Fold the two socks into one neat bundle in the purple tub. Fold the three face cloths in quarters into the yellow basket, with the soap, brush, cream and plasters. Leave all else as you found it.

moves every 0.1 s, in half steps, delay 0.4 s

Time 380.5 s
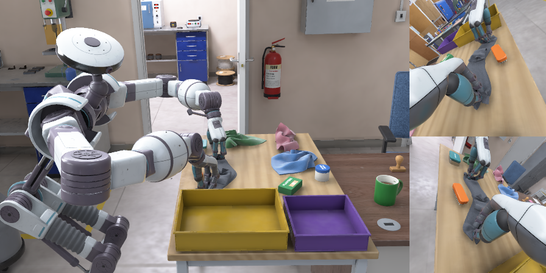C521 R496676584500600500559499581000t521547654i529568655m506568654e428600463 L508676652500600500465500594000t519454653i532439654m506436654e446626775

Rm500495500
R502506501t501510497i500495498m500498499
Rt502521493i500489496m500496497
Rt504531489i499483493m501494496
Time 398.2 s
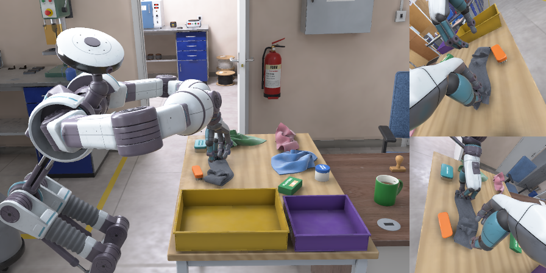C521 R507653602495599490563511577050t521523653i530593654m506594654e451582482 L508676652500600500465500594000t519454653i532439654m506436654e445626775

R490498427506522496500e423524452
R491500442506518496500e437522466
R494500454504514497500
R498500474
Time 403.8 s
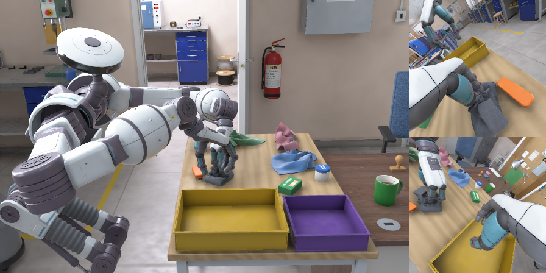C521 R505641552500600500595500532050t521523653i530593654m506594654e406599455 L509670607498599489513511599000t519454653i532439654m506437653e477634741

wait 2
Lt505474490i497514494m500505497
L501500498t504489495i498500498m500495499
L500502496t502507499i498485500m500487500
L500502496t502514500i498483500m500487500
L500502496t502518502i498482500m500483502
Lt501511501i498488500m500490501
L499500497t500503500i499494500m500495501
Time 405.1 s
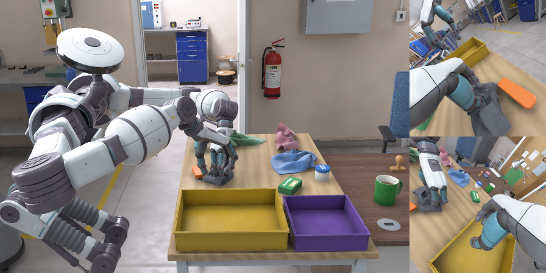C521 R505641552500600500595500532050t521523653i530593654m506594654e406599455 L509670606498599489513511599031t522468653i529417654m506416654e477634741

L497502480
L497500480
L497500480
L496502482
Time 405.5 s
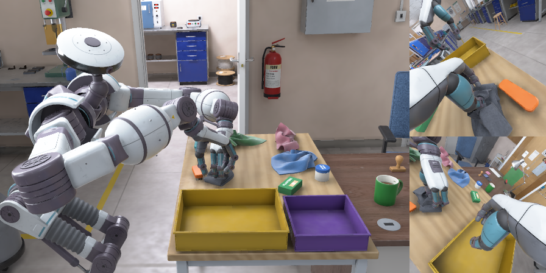C521 R505641552500600500595500532050t521523653i530593654m506594654e406599455 L508670603498599489513511599031t521468653i530416654m506417655e478634739

L496502482
L497502480
L497500480
L497502480
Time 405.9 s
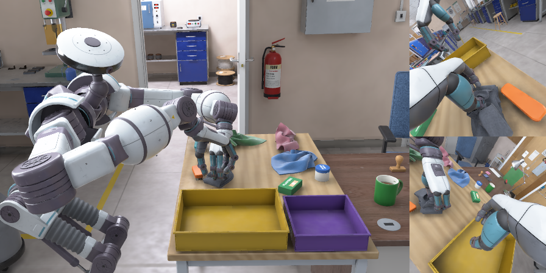C521 R505641552500600500595500532050t521523653i530593654m506594654e406599455 L508670599498599490513511599031t521468653i530416654m506417655e480635736

L496500482e508492488
Lt500499501e505494491
L500500496
L500502500
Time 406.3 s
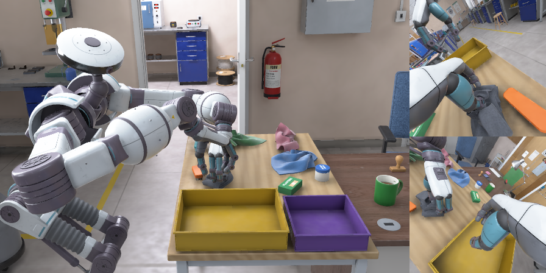C521 R505641552500600500595500532050t521523653i530593654m506594654e406599455 L507671595498599490513511599031t521468653i530416654m506417655e482635733

hold
Lt500500499
L500498500
L500488496
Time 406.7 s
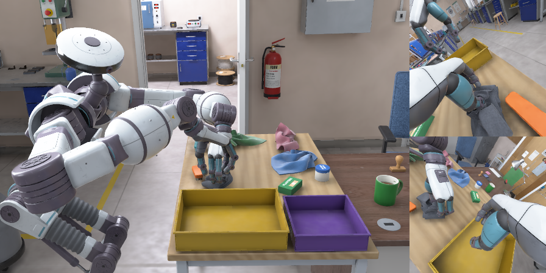C521 R505641552500600500595500532050t521523653i530593654m506594654e406599455 L506671594498599490513511599030t521467654i530416654m506417655e482635731

L499474493
L498460490501498498500
L499454493503496499500
L502452505503488499500e504462505
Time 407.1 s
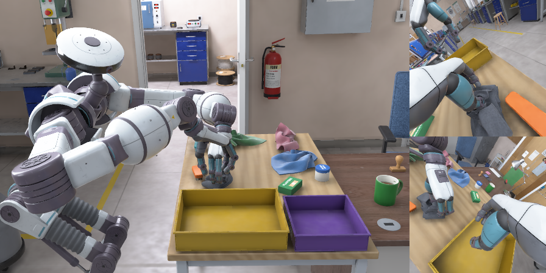C521 R505641552500600500595500532050t521523653i530593654m506594654e406599455 L506669593498599489513511599030t521467653i530416654m506417655e482634731

L505452521504482502500e497458519
L509454540504476500500e487456538
L512458556506476501500
L514462570506476501500
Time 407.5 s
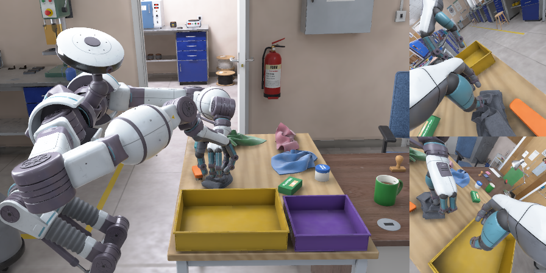C521 R505641552500600500595500532050t521523653i530593654m506594654e406599455 L506661593499600491509509599030t521467653i530416654m506417655e484629730

L517466576506476501500
L520470584506474501500e461470563
L520472584506474501500e459470562
L521474582506476501500e459472558
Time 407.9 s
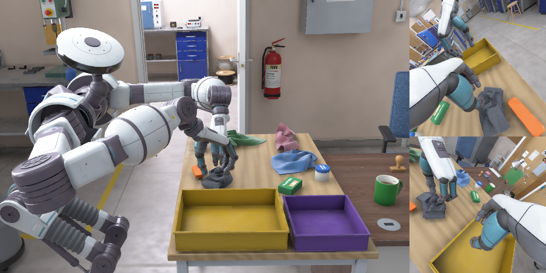C521 R505641552500600500595500532050t521523653i530593654m506594654e406599455 L509653603500600494492506600030t521467653i530416654m506417655e480621739

L521480578506476501500e460478552
L523482574504474500500e460482547
L522484572503472499500e459486546
L520486571502472501500e457486545
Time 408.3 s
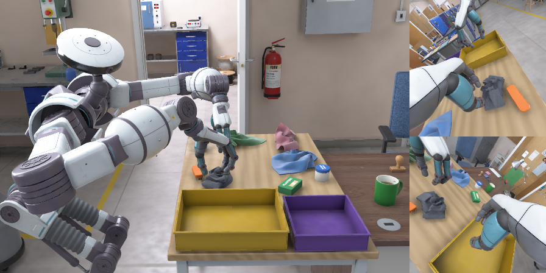C521 R505641552500600500595500532050t521523653i530593654m506594654e406600455 L513646622500600499473501596030t521467653i530416654m506417655e472615752

L523488570500472500500
L525488571500472500500
L525490571500472500500
L526490572503472499500
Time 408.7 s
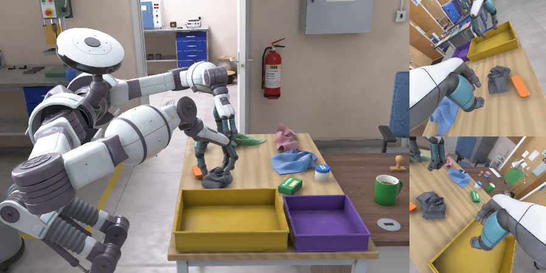C521 R505640552500600500595500532050t521523653i530593654m506594654e406599455 L518643637500600500454500589030t521467653i530416654m506417655e463612761

L527492570503472499500
L525494565500474500500e467490526
L521496556500478500500e470492523
L518498545501482498500e478496516
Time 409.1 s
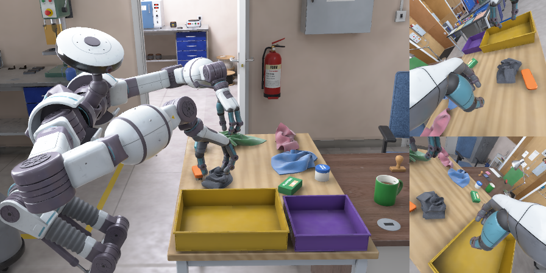C521 R505641552500600500595500532050t521523653i530593654m506594654e406599455 L522641650500600500439500579030t521467653i530416654m506417655e455611769

L513498531501486498500e482496513
L507500517
hold
L500502500
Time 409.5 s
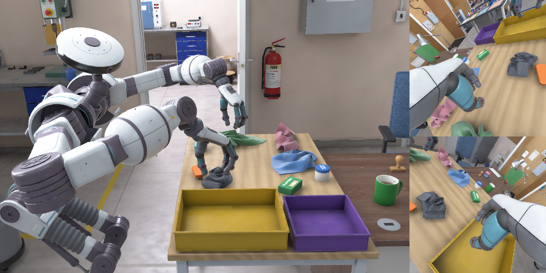C521 R505641552500600500595500532050t521523653i530593654m506594654e406599455 L527640662500600500426500568030t521467653i530416654m506417655e449610774

hold
L499500497t500503500i500498500m500497500
L495500488500504500500t500506500i500494500m500494500
L492500476500510500500t500509500i500491500m500491500
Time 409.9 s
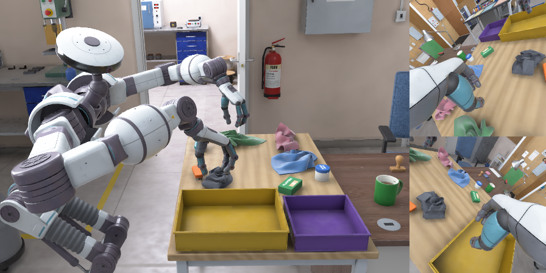C521 R505641552500600500595500532050t521523653i530593654m506594654e406599455 L528640664500600500425500566030t521467653i530416654m506417655e447610775

L489500461500516500500t500510500i500490500m500490500
L483502449500520500500
L480504438500524500500
L478506433499526502500
L479508431499528502500e540500466
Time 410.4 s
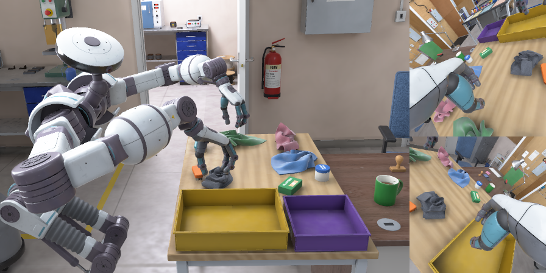C521 R505641552500600500595500532050t521523653i530593654m506594654e406599455 L527640659501600500429500571047t521476653i530408654m506408655e450610773

L481510432500528500500
L480512434500528500500
R500500500 L481512436500528500500
L482514439500528500500
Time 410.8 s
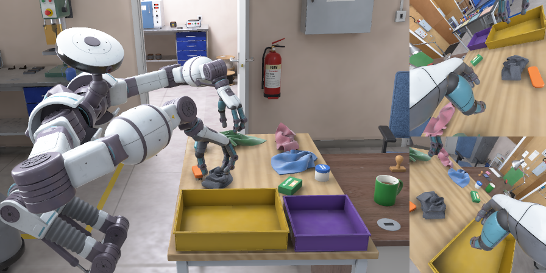C521 R505641552500600500595500532050t521523653i530593654m506594654e406599455 L522641646500600500443500582055t521479653i530404654m506404655e457611767

L482516439499528502500
L483518442499528502500e536510460
L484518443500528500500
L485518445500530500500
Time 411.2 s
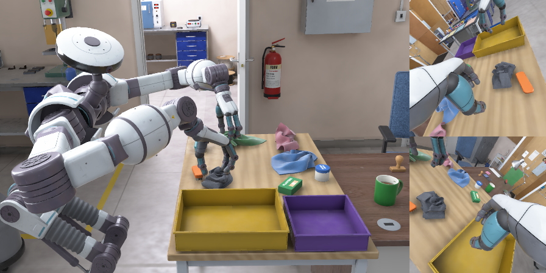C521 R505641552500600500595500532050t521523653i530593654m506594654e406599455 L519643635501600501458500591055t521479653i530404654m506404655e466613759

L487518446500528500500
L487522446499526502500
L487526446499526502500
L487534446500524500500e528518454
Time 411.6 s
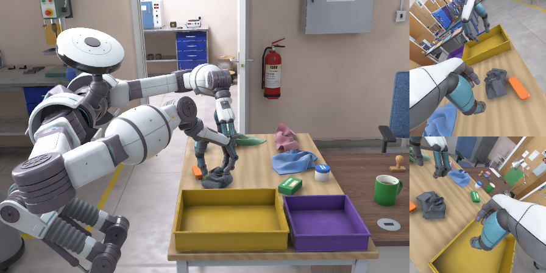C521 R505641552500600500595500532050t521523653i530593654m506594654e406599455 L515647621500600501480499598055t521479653i530404654m506404655e473616750

L487542446500522500500e525520455
L491552453498522499500e521528459
L494558463498520499500
L497554480500514500500
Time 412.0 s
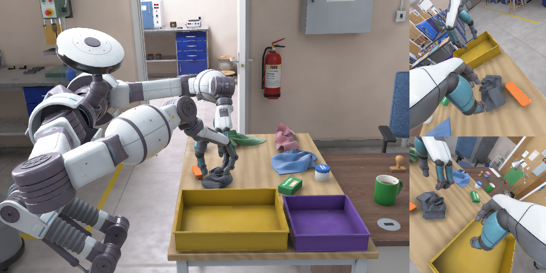C521 R505641552500600500595500532050t521523653i530593654m506594654e406599455 L512653610500600501499499600055t521479653i530404654m506404655e479620741

L497548492
L498538499
L500530500
L500518500
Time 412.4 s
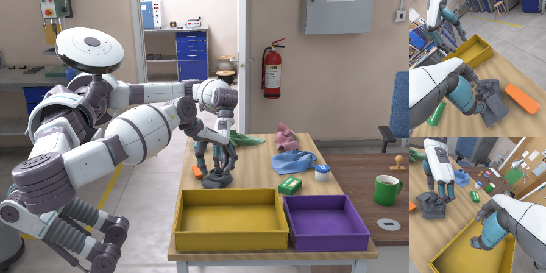C521 R505641552500600500595500532050t521523653i530593654m506594654e406599455 L511664603500600500512500599055t521479653i530404654m506404655e483626733

hold
hold
hold
Lt500497500i500502500m500502500
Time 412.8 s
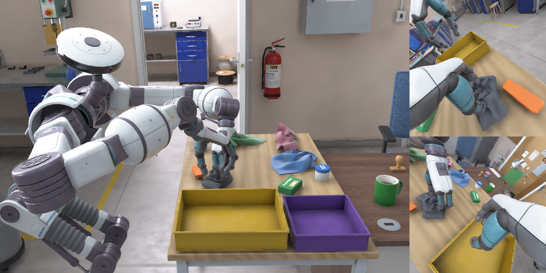C521 R505640552500600500595500532050t521523653i530593654m506594654e406599455 L510670602500600501513499599055t521479653i530404654m506404655e482630733

L501500498t500494500i500505500m500505500
L500500496m500505500
Lt500496500i500504500m500505500
L499500497t500497500i500504500m500505500
L499500497t500497500i500504500m500505500
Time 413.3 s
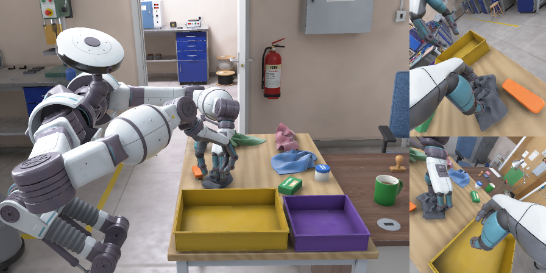C521 R505641552500600500595500532050t521523653i530593654m506594654e406599455 L510670602500600501513500599051t521477653i530406654m506406655e482630733

Lt500497500i500504500m500505500
L500500496t500497500i500504500m500505500
Lt500497500i500504500m500505500
L500500496t500496500i500504500m500505500
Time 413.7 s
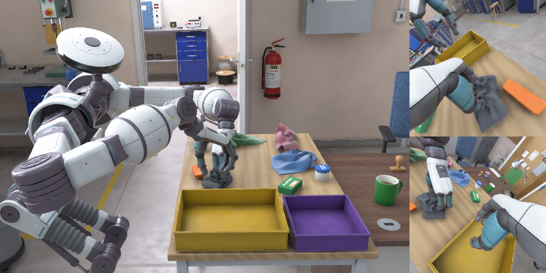C521 R505641552500600500595500532050t521523653i530593654m506594654e406599455 L510670602500600501513500599039t521472653i530412654m506413655e483630733

L499500497t500496500i500504500m500505500
L499500497t500496500i500504500m500505500
L499500497t500496500i500504500m500505500
Lt500496500i500504500m500505500
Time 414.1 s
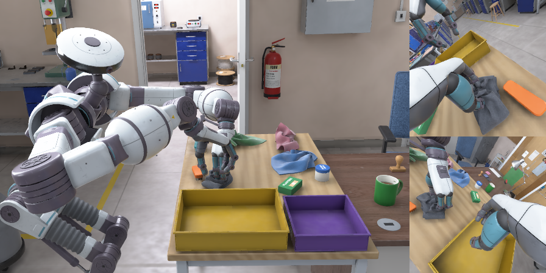C521 R505641552500600500595500532050t521523653i530593654m506594654e406599455 L510670601500600501513499599031t521469653i530416654m506419655e483630732

L499500497t500496500i500504500m500505500
L500500496t500496500i500504500m500505500
Lt500496500i500504500m500506500
Lt500495500i500504500m500506500e502492501
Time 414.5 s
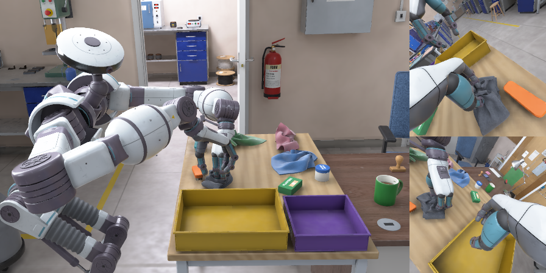C521 R505641552500600500595500532050t521523653i530593654m506594654e406599455 L510670600500600501513499599020t522464653i530422654m506425655e483630732

L501500498t500495500i500504500m500506500
L499500497t500495500i500505500m500506500
L499500497t500495500i500505500m500506500
Lt500495500i500505500
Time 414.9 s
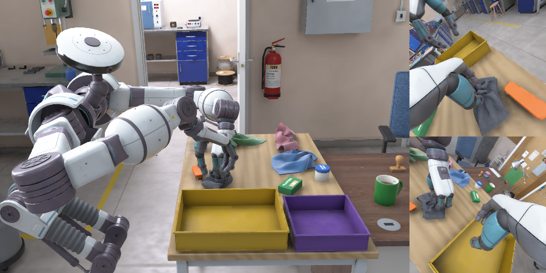C521 R505641552500600500595500532050t521523653i530593654m506594654e406599455 L510670600500600501513499599009t522459653i530426655m506432655e483629731

Lt499494500i500506500m500503499
Lt499493500i500506500
Lt500497499i500508499
Lt500490497i500507498m500504498
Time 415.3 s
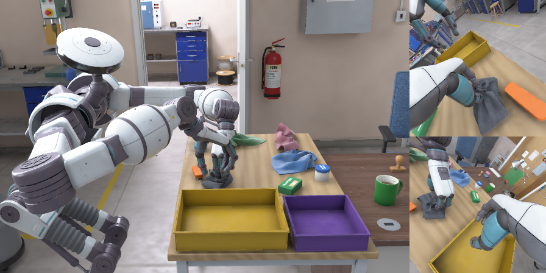C521 R505641552500600500595500532050t521523653i530593654m506594654e406599455 L510670599500600501513499599002t522456654i530430655m506437656e484629731

Lt501478493i499514495m501508497
Lt503467488i499519492m501511495
Lt503465486i499522490m501511494
hold
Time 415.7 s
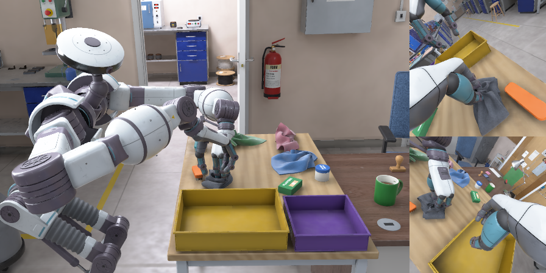C521 R505641552500600500595500532050t521523653i530593654m506594654e406599455 L510670599500600501513500599001t522457655i530434656m505437655e484629731

hold
hold
L498492499503502499500
L498484499507502499500
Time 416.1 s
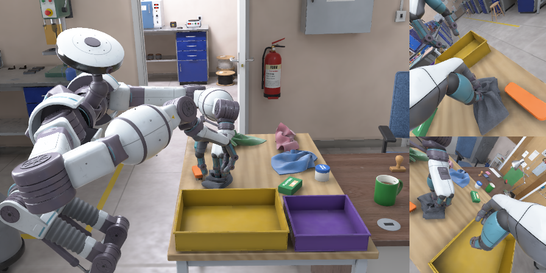C521 R505641552500600500595500532050t521523653i530593654m506594654e406599455 L510670599500600501513500599000t522454654i528433656m504441654e484629731

L497474496510504498500
L497472496514506498500
L496470495518506496500
L494472495520506497500
L494478495520506497500
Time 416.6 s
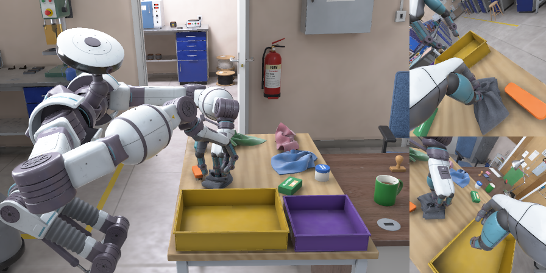C521 R505641552500600500595500532050t521523653i530593654m506594654e406599455 L510668599500600503514497599000t522454654i528433656m504441654e485626729

L494488495521506497500
L495496493522506496500
L495500488522506496500e517462457
L494504486521504495500
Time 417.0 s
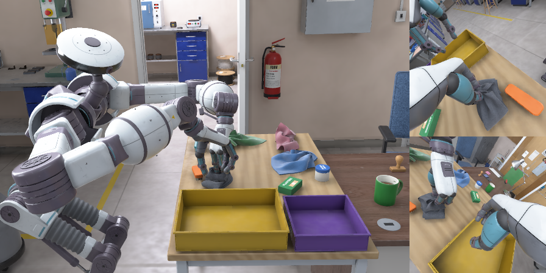C521 R505641552500600500595500532050t521523653i530593654m506594654e406599455 L509662599504599517518483597000t522454654i528433656m504441654e489618722

L495506484522504493500
L494510481523504494500
L496510478522504496500
L494514477518504496500
